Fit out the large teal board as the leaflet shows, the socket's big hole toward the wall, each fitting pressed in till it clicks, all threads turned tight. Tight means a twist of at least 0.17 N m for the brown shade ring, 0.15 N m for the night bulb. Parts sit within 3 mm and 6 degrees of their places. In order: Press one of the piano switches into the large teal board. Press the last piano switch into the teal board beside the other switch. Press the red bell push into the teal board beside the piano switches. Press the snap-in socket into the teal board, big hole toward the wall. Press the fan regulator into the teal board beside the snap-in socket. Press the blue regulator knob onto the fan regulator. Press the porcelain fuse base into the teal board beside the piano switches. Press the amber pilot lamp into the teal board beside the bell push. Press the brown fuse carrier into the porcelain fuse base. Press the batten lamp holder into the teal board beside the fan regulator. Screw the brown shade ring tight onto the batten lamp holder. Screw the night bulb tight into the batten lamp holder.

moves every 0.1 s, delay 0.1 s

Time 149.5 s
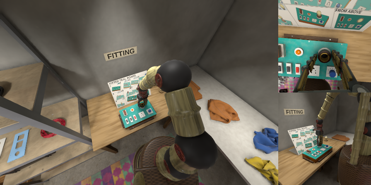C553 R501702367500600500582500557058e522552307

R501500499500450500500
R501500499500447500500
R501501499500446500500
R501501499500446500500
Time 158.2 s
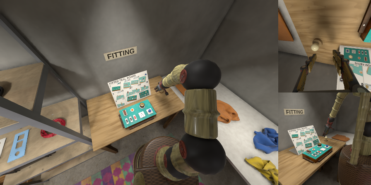C553 R547689411502585553414529458063e542552307

R531500524508491490500
R527500520506493491500
R519500513504496494500
R509500506
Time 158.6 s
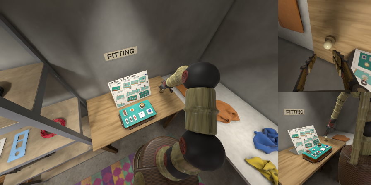C553 R558689421506578562425544451063e547556311

R503500501501500499500
R501500499
hold
hold
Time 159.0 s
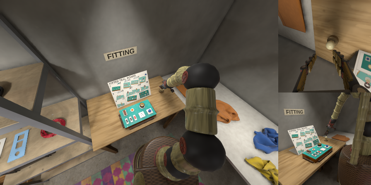C553 R559689422507577563426546451063e547557311

R501505503493500501500
R502510507487500502500
R501512508484500502500
R500512505484500502500
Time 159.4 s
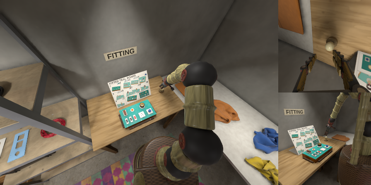C553 R560692424506585553425539446063e548559315

R501509504484500502500
R501509503484500503500
R501510502484500503500
R500511502484500502500
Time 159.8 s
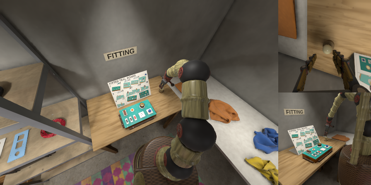C553 R560696426503595531424522439063e549563324

R500512502484500502500
R500513501485500502500
R501517499487500501500
R501520499490500501500
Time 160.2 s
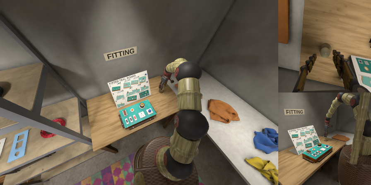C553 R560701426501600507424505436063e550573335

R500520499495500500500
R500517499
R499510499
R500504499
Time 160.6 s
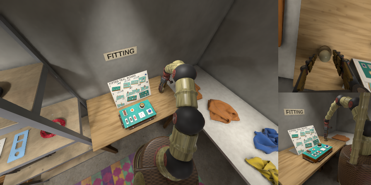C553 R561709426501600500424501435063e551581341

hold
R500500499
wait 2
R499500499
R499500498
hold
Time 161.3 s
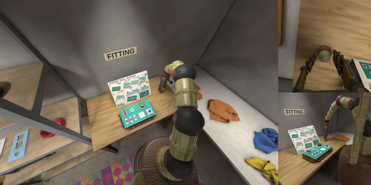C553 R560709426501600501424501435063e551581341

Re501492511
Re502492511
Re502492511
hold
hold
R500500499500500500476
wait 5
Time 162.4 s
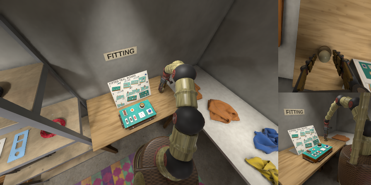C553 R560709426501600500424501435060e551581341

hold
hold
hold
hold
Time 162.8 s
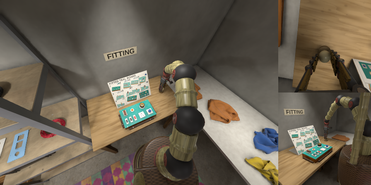C553 R560709426501600500424501435043e551581341

R500495499500500500495
R500485499
R498476498
R496472496500498500500
